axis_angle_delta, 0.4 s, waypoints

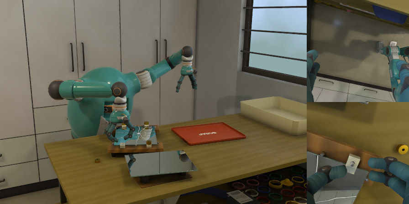R 591 -250 81, 1 -1 -100, -18 -98 0, 31, tips 0 -25 129, 12 23 130, -12 24 130. L 270 450 171, -1 0 -100, 0 -100 0, 126, tips 0 75 145, 12 -74 147, -12 -74 147. Base. Camera 1816 -1011 640, -76 59 -26, 61 79 0

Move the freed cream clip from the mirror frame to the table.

right position: 0.1 0.9 0.0; rotation: -0.01 0.00 -1.00 5.2; gripper: 3.1; thumb: 0.0 0.0 0.0; index: 0.0 0.0 0.0; middle: 0.0 0.1 0.0
left position: 0.0 0.0 0.0
